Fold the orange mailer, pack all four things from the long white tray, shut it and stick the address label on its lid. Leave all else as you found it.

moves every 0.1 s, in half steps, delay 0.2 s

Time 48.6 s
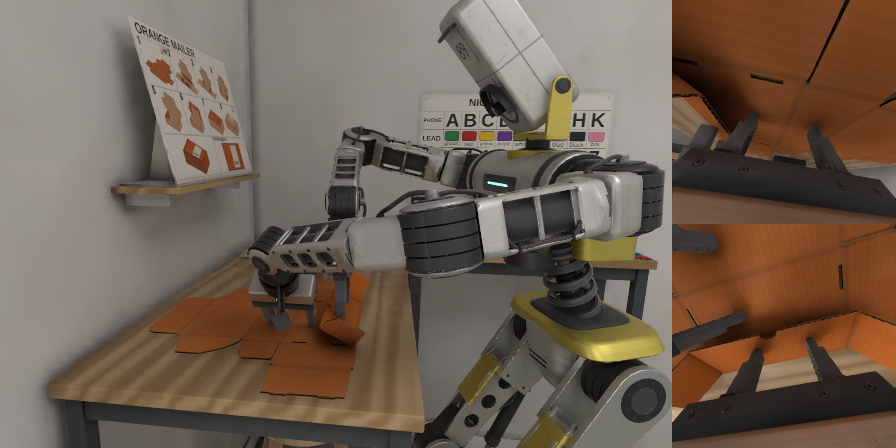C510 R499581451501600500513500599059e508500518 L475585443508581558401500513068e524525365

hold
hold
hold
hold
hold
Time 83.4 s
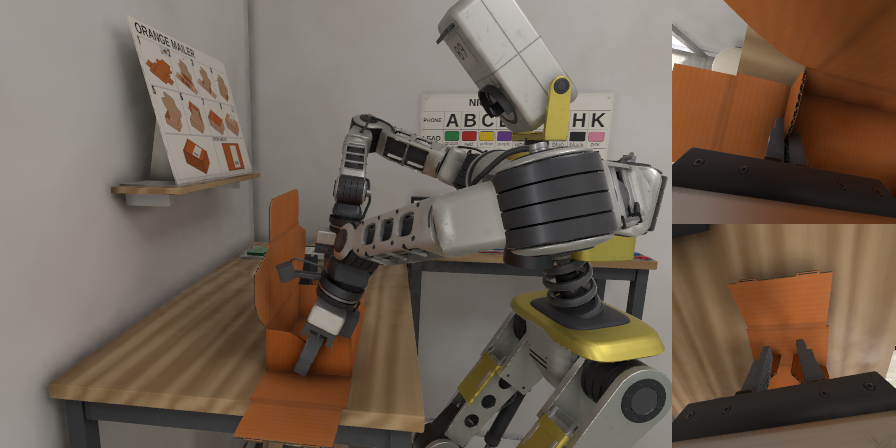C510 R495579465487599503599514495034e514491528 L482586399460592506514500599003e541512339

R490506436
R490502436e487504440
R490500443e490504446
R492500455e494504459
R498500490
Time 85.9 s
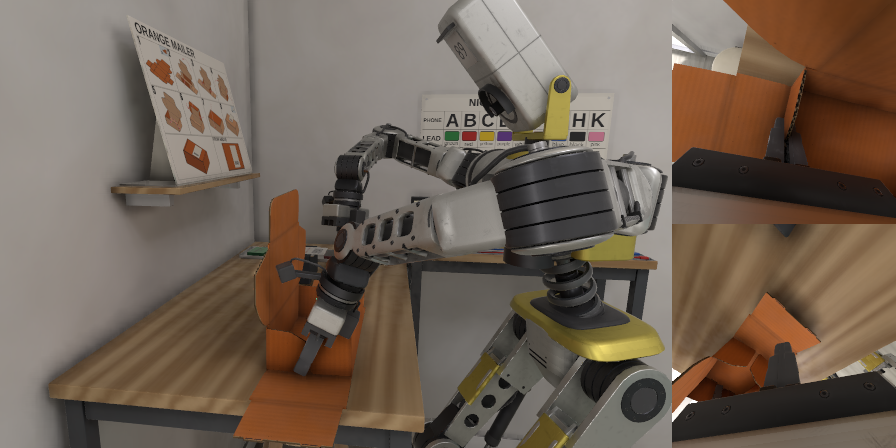C510 R499566480492598480568520570000e531496556 L482586399460592506514500599003e541512339

R503536557485474503500
R504542562482470503500
R503554544482478503500
R500562516483488505500
R496558489486496504500
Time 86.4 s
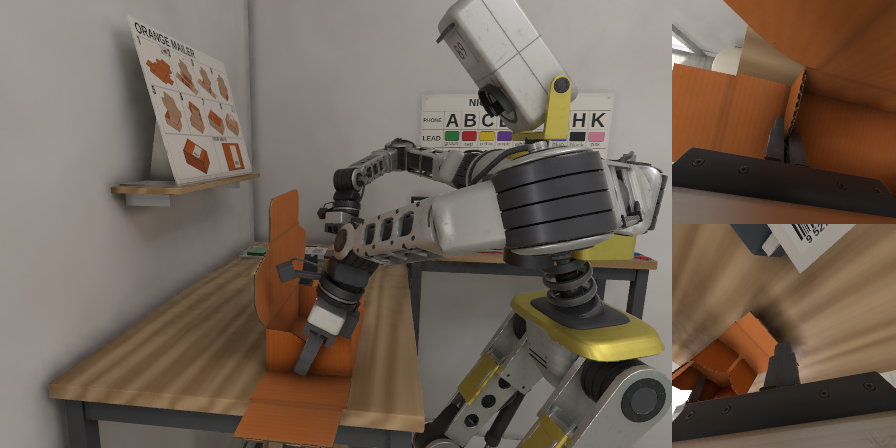C510 R500574493495594467553531579000e542506567 L482586399460592506514500599003e541512339

R495546475489500501500
R495526465492500501500 L503508497
R495506462 L503504497
R494480459499498502500 L503500497
R493458458500496503500 L503498497
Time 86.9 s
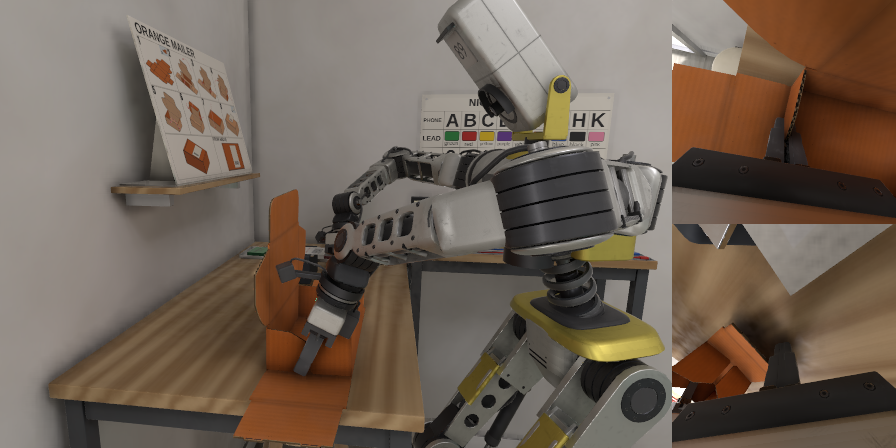C510 R499586488494590457549540577000e542512567 L482586399460592506513500599003e541512339

R491446457500492503500
R493446458501488506500 L500498503
R493446458502484507500
R492448455504482508500
R492452452507480508500
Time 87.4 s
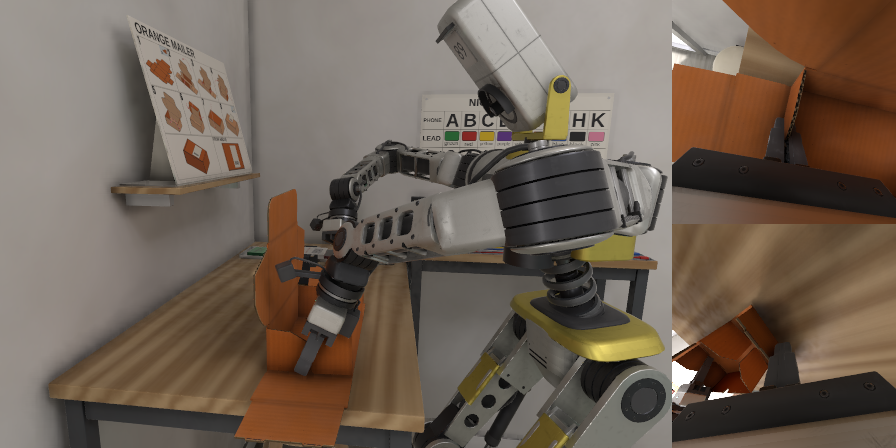C510 R497574477494590457542541581000e535508562 L482585399461592506513500599003e541511339

R491458451508478509500
R490462446511476509500
R489470447514476509500e458462438
R494482467511484506500
R497494487
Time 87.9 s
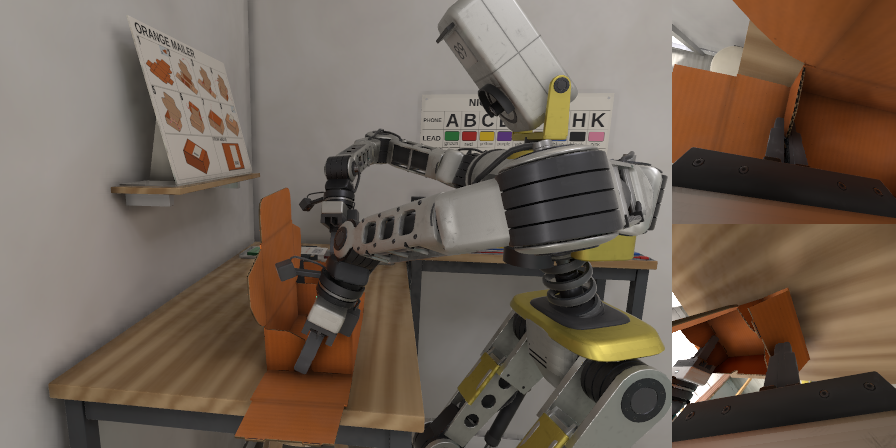C510 R495563464495593464522537591000e526500552 L482585399461592507513499599003e542511338

hold
hold
R504504527497512495500
R510504554495526491500
R514506575493534487500
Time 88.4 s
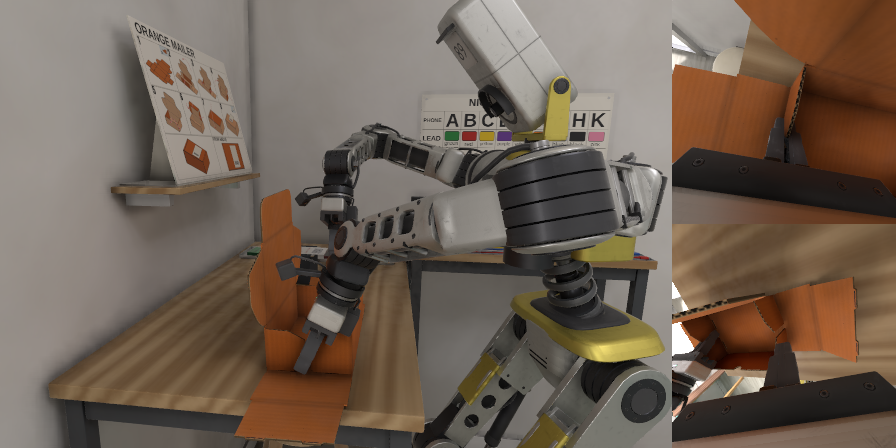C510 R494561461495594466517534592000e522496546 L482585399460592505513500599003e541511339

R513510583493536487500
R513520585493528489500
R514528581495516493500
R512530571495510496500
R509526559497508497500
